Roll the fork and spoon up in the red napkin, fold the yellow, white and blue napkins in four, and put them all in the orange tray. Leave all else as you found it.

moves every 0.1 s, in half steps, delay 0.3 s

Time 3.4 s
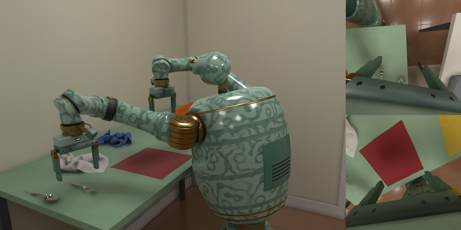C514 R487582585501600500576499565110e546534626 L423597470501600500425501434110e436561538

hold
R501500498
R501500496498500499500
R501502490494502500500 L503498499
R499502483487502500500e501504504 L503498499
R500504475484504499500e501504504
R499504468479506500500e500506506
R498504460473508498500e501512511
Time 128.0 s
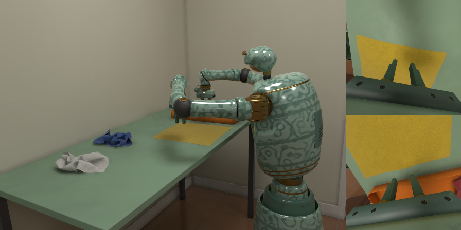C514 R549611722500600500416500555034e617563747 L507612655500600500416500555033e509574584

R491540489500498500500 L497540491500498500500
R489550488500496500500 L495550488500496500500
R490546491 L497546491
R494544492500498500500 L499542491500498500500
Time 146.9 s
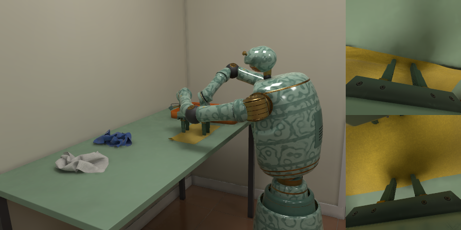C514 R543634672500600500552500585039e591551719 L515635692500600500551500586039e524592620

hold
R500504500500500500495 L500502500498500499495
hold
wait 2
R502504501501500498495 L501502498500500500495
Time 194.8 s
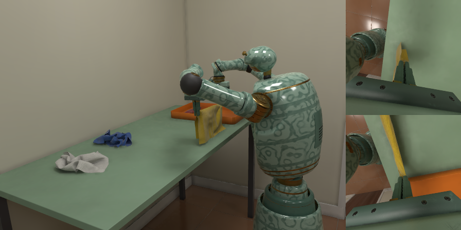C514 R566600704504600497415505553002e625548746 L525600637504600498415505553003e517546565

R468540523496500492500 L464540520495500494500
R466538523496500492500 L464538520495502494500
R466538523496500492500 L464536520495502494500
R465536525496500492500 L464536520494500492500
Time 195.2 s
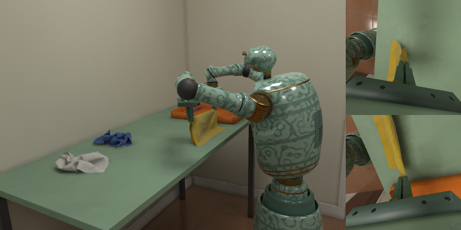C514 R559608708508599494416510553002e619555746 L519608641509599495416510553003e513552571

R467536525496500492500 L464536522494500492500
R468534523496500492500 L464532520495500494500
R470532522496500492500 L467530519495500494500
R471528520498500493500 L467528517495500494500
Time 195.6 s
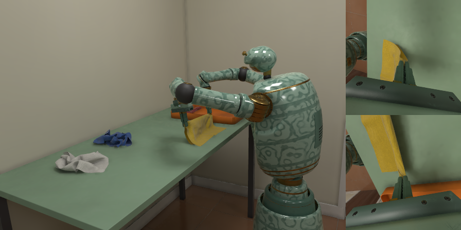C514 R552615713514599490416517552002e612561744 L511615646515598491417517553003e512558579

R471526520498500493500 L467528517495500494500
R471526520498500493500 L469526518495500494500
R473526521498500493500 L469524518495500494500
R475524519497500495500 L472524516495500496500
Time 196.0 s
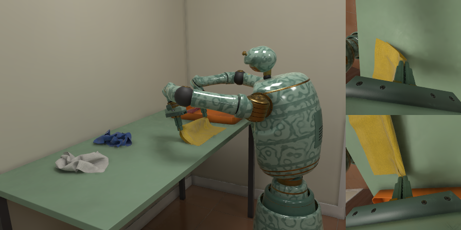C514 R545621717519597487417523552002e605566740 L505621650520597488418523552003e511562586

R475522519497500495500 L472522514495500496500
R478520518498500493500 L475520513495500494500
R478518516498500493500 L475518513497500495500
R481516513497500495500 L477518512497502497500
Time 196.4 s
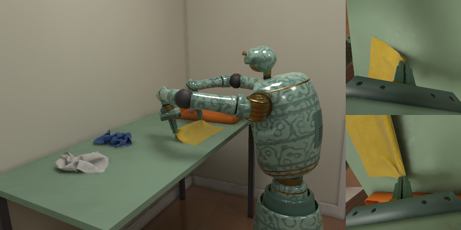C514 R539626721523596484419528551002e599570735 L499626654524596485419528551003e512567595

R484516512499500496500 L480514510497502497500
R486514512499500496500 L482514509497500497500
R488512511499500496500 L486512506497500497500
R492508506 L491508501
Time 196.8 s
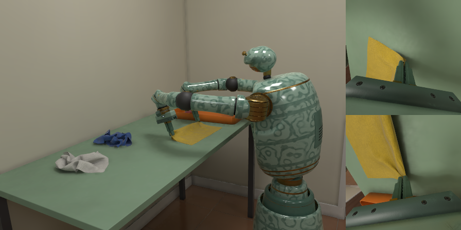C514 R535629724527595482420532550002e592574729 L494630657528595483420532551003e514571603

R499502504
hold
hold
hold
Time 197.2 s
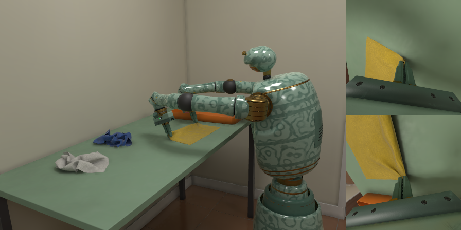C514 R533631725529594481420534550002e589576724 L492631658529594482421534550003e515573607

R499500504500500500510 L496498499500500500510
R496498505500500500514e493510489 L494498500500500500514
R497498503e491510489 L495498503e501512509
R498498499502500501509 L499498504499500502509e502512501
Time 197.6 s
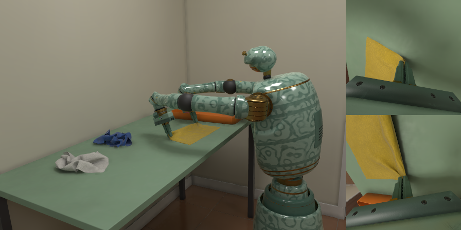C514 R532631725528594481420534550016e589576724 L492631658529594482421534550017e515573607

R499498497508500509500 L501500503505500510500
R499498496513500519509 L504500501510500520509
R500498492516500524500 L506498502516500524500
R500500487515500526503 L506498502516500524500
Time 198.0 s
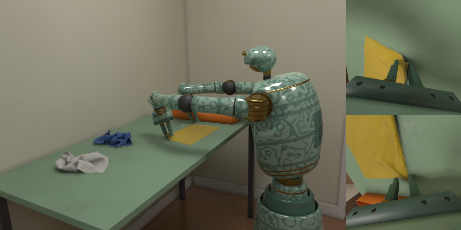C514 R532631726526595483420531551025e589576725 L491631659526595483420531551026e515574606

R499502489512500521500 L504502501512500521500
R499504491509500518504 L504506501511500518506
R498508493510500516500 L504508501510500516500
R497510495510500516500 L502510501510500514500
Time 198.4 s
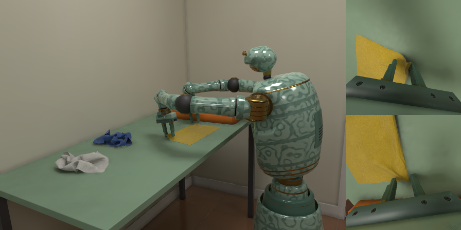C514 R532631724510599494416512553037e598575735 L492631659510599493416512553035e511573595

R497506497505500510500 L502506501506500508500
hold
hold
hold
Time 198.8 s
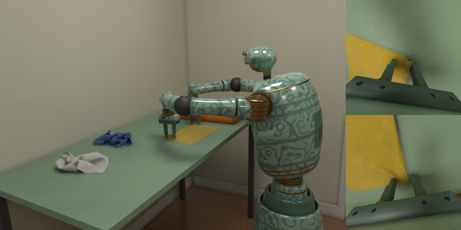C514 R531633723500600500415500553041e602576738 L492633660500600500415500553041e510574589

R503498499
R503500499500500500504 L500500500500500500504
R500504500 L500504500
R498508499500500500504 L497508501500500500506
R496508499 L497508501
R494504500 L497504503
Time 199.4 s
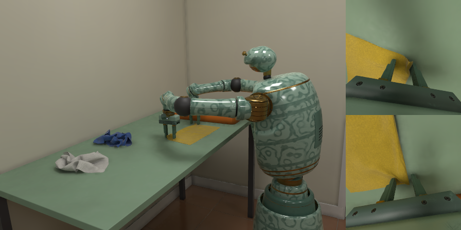C514 R531633723500600500415500553045e602576738 L492633660500600500415500553045e510574590

R493504502 L495502503
R492504504500500500505 L492502504502500501504
R492504506 L491502503
R492504506 L490502505499500502503
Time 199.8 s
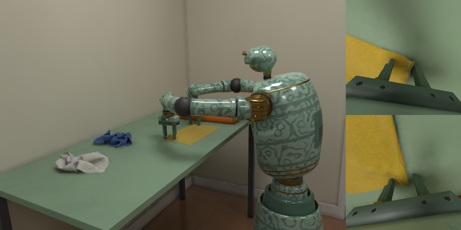C514 R530634723500600500415500553048e600577737 L491635660500600500415500553049e510575591

R489504507 L489502507
R489504509501500503504 L489502509
R487504508 L487502508
R486504510 L485502508502500501504
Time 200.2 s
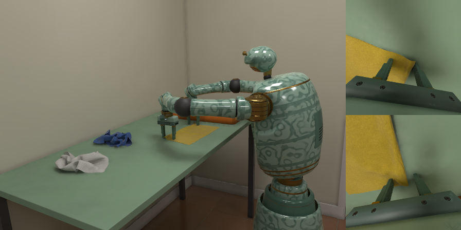C514 R528634724500600499416501554054e599577736 L490635661500600500416500553056e511575592

R484504512 L484502510
R484504510 L484502510
R490504505 L489502507
R497504503500500500503
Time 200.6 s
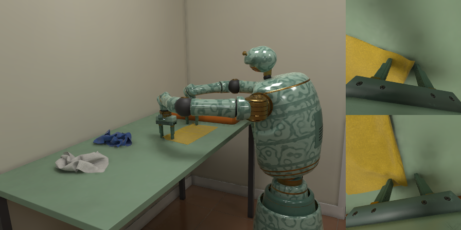C514 R525634726500600499416500554058e597577734 L487635663500600500416500554060e511576595

L500502500
hold
hold
R500504500502500501500
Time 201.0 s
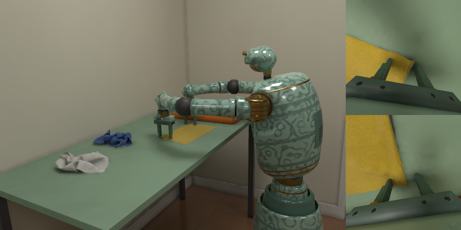C514 R524634726500600499416501554061e596578733 L485635664500600500416500554060e512576597

hold
hold
R500484500500504500500 L499484502500504500500
R500466500502510501500 L499466502500510500496
R501456498501512503500 L501458503500512500500
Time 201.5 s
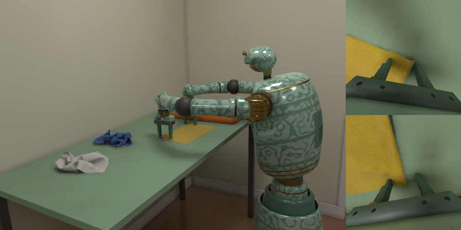C514 R523634726500600500416500554061e596578733 L485635664500600500416500554060e512576596

R504460495499512502500 L505460504500514500500
R505468491500520500500 L506468508500522500500
R505474491500530500503 L507474511500532500500
R509476486500534500500 L510476514500538500500
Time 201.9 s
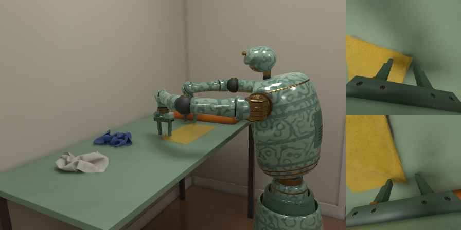C514 R524628726500600500419500559061e596573733 L485629665500600500419500559056e512573597

R512476483500534500500 L513474519502538501503
R517480478500534500500 L516478524500538500500
R519482474500534500503 L517480526500538500500
R520484471500534500500 L519484527500538500500
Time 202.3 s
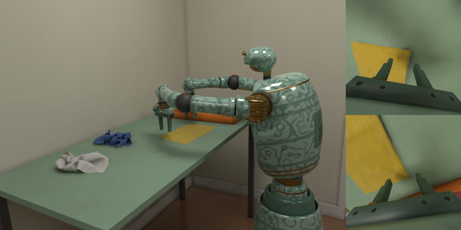C514 R525622724500600500433500575064e597569734 L487623667500600500435500576056e513571600

R518484470500534500500e510466501 L519486527502536501500
R518486468500534500500e510468501 L519490527500538500500
R519488466500534500503 L519492527500538500500
R519492466500532500500 L519496527500538500500
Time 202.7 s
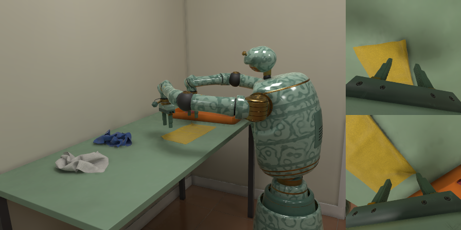C514 R529619718500600500454500589067e600563735 L490619673500600500459500591059e515571605

R515494467500534500500 L519498527502538501503
R511496464500534500500 L517500524502536501500
R510498461500534500504 L519502527500538500500e513500525
R509498459500534500500 L519502525500538500500
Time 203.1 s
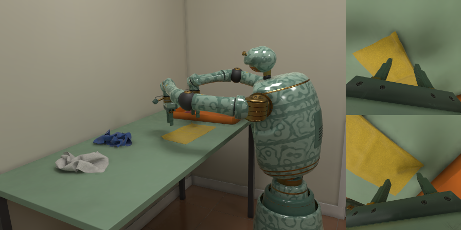C514 R532617712500600500477500597070e601558735 L494618679500600500486500599060e517572611

R506498456499536502500 L519500525500538500500
R502500448500536500500 L521502526500538500500
R500500448500534500503 L521504526502536501500
R498502441500536500500 L523508528502538501500
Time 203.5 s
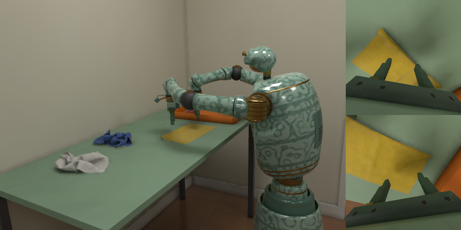C514 R534617703500600500503500600074e600554732 L498619684500600500514500599062e520573616

R498502439499536502500 L521510527500538500500
R495504436499534502500 L523512528499538502500
R495504437500534500503 L521510526501534503500
R492506432500536500500 L514506515502522501500
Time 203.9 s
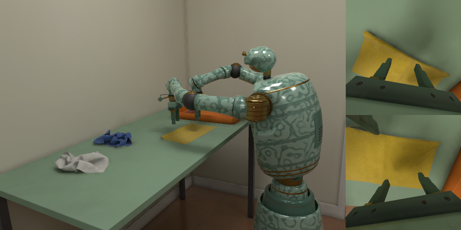C514 R534617692500600500529500596077e596550726 L502620690500600500540500591062e523575622

R493506435499534502500
R496504459499520502500
hold
hold
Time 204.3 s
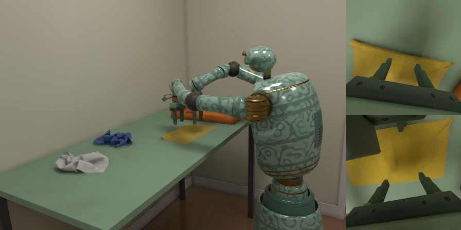C514 R532619678500600500553500585080e590547716 L505622694500600500558500581062e525576625

hold
L500516500
L502534501500502500500
L502542501
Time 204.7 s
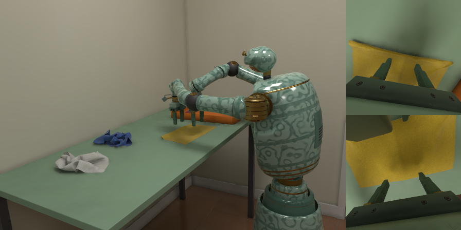C514 R532619675500600500558500582080e590547715 L505622694500600500558500582062e525576625

L502538501500502500500
L501534498
L501532498
L500524500
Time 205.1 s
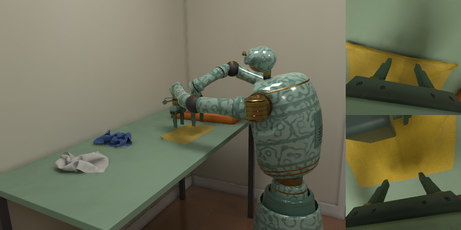C514 R532619675500600500558500582080e590547715 L505629694500600500559500581062e525581625

L502514501
L502506501e502496501
L503504499e500492500
Le498496499
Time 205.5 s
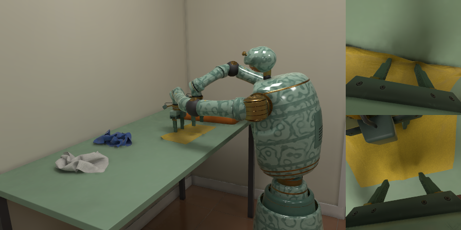C514 R532619675500600500558500582080e590547715 L505635694500600500559500581062e525584625

L501504498
hold
hold
L500506500500500500492
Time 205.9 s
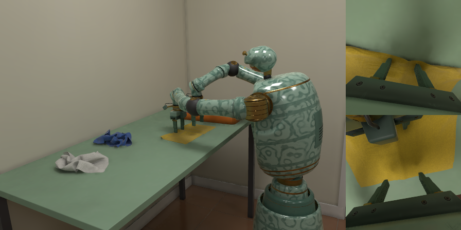C514 R532619675500600500558500582080e590547715 L506635694500600500559500581062e525583624

hold
hold
hold
L501506498498500499493
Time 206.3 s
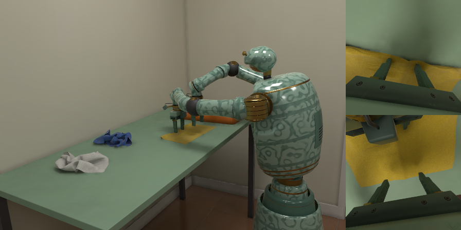C514 R532619675500600500558500582080e590547715 L505635695500600500559500581054e525583624

hold
L501506498500500500493
hold
L501506498500500500493
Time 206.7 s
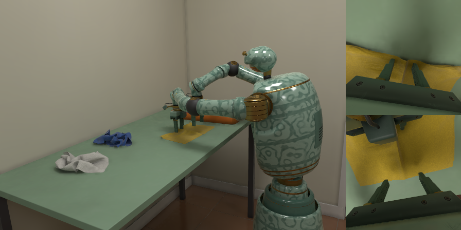C514 R532619675500600500558500582080e590547715 L506635695500600500559500581047e525583625

hold
L501506498498500499493
hold
L501506498500500500492
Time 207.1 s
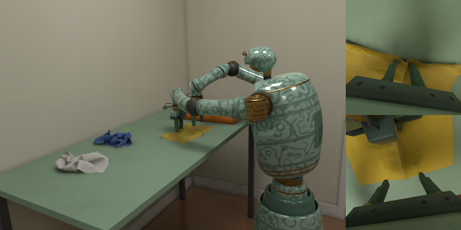C514 R532619675500600500558500582080e590547715 L506635694500600500559500581034e525583624

hold
hold
L501506498498500499493
hold
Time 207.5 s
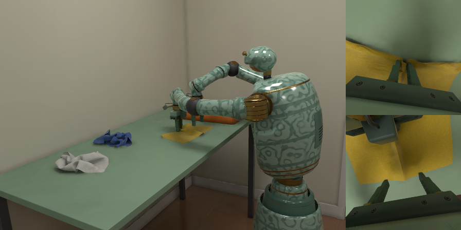C514 R532619675500600500558500582080e590547715 L506635694500600500559500581019e525583624

hold
hold
L500508500500500500495
hold
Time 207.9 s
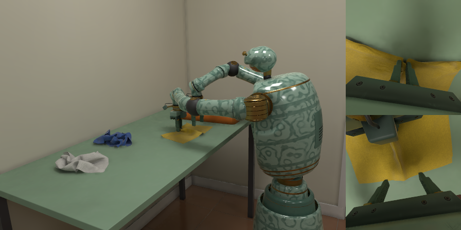C514 R532619675500600500558500582080e590547715 L506635694500600500559500581013e525583625

hold
hold
L501508498500502500495
L501508498500502500495
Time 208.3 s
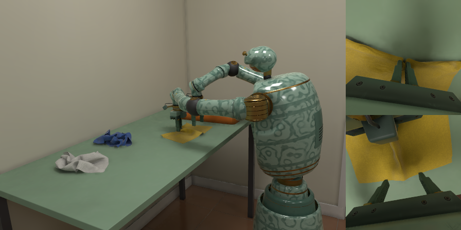C514 R532619675499600500558500582080e590547715 L506635695500600500559500581010e525583625

hold
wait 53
R499506497 L501500498
R499512496500502500503 L501492498
R499516496 L501484498
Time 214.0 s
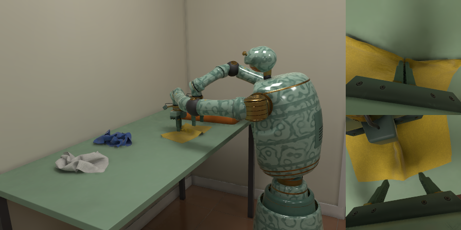C514 R532619675499600500558500582080e590547715 L506635695500600501560500580003e525583624

R499514496500502500500 L501478498
R499514496 L503478499
R499514496 L501482498
R501510498 L500490500
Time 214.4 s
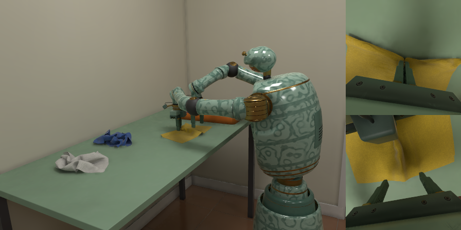C514 R532622674500600500559500581083e589549715 L506632694500600500560500580003e525582624

L502494501
hold
hold
R501510498500502500496 L501500498
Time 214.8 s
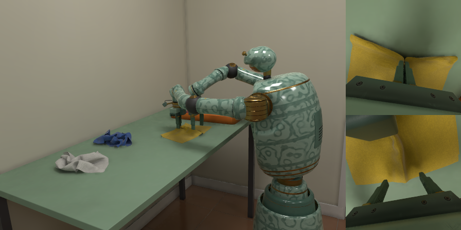C514 R531624674500600500559500581083e588550714 L506630694500600500560500580003e525580624

R503520497500502500491
R503526497500500500500
R503526497
R503530499
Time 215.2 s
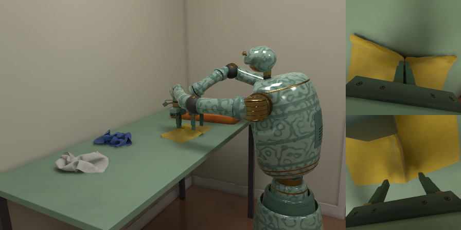C514 R532626673500600500559500580074e588551714 L506630694500600500560500580003e525580624

R503530499
R502522501
R502514501
R500508500
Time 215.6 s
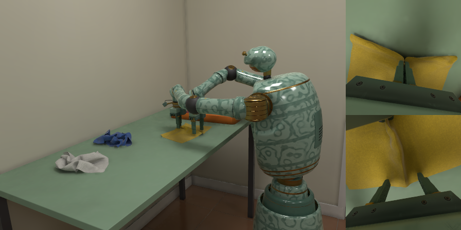C514 R532633673500600500559500581074e587554715 L506630694500600500560500580003e525580624

hold
hold
R500504500500500500491
hold
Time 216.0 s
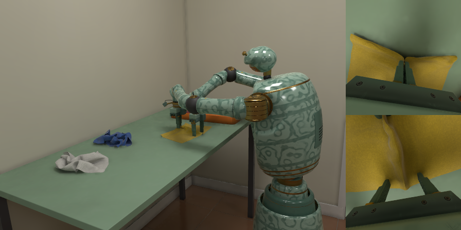C514 R532634673499600499559501581074e586556715 L506630694500600500560500580003e525580624

R503504499
hold
hold
R502504501501500498493
hold
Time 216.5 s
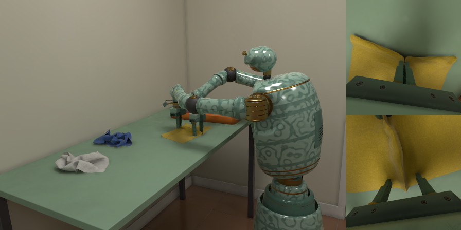C514 R532634673499600499559501581065e586556715 L506630694500600500560500580003e525580624

hold
R502506501502500501493
hold
R502506501501500498492
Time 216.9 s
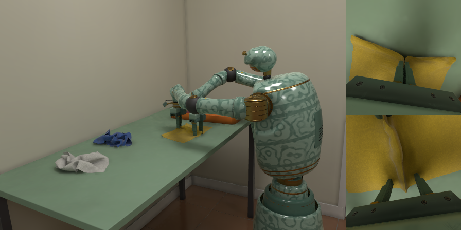C514 R532634673500600499559501581058e586556715 L506630694500600500560500580003e525580624

hold
hold
R502506501503500499493
hold
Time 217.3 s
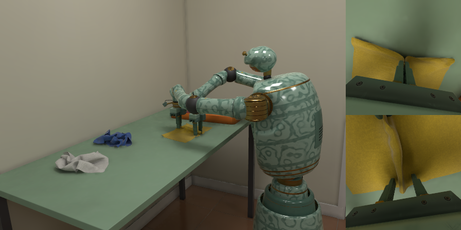C514 R532634673499600499559501581043e586556715 L506630694500600500560500580003e525580624

hold
R502506501500500500500
R502506501500500500492
hold
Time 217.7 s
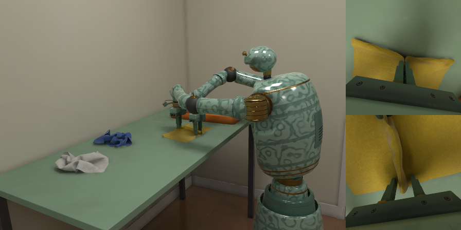C514 R532634673499600500559500581036e586556714 L506630694500600500560500580003e525580624

hold
hold
R504506501501500498492
hold
hold
